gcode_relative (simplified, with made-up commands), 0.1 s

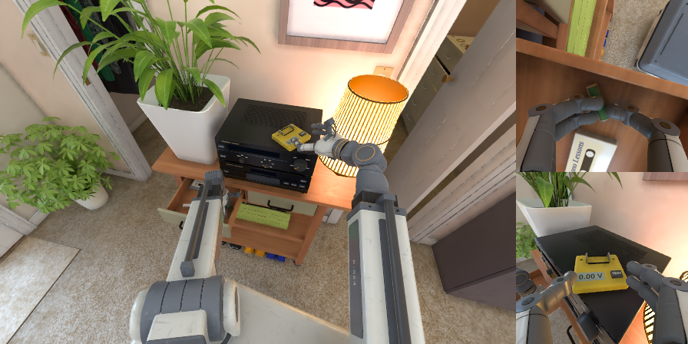R 616 80 426, 60 72 -34, 79 -59 13, 69, tips 0 -44 145, 12 43 146, -12 42 146. L 478 358 6, 9 -4 -100, -94 -32 -7, 5, tips 0 13 129, 12 -7 125, -12 -12 131. Camera 33 28 883, 61 23 -75, 36 -93 0

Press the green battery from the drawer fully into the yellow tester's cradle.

T1 G91 G1 X0.0 Y0.0 Z0.0 A0.0 B0.0 C0.0 S69.7
T2 G91 G1 X-3.7 Y0.6 Z0.0 A0.7 B1.3 C-0.8 S0.3
T2 M100 (index) 0.0 -0.6 1.0
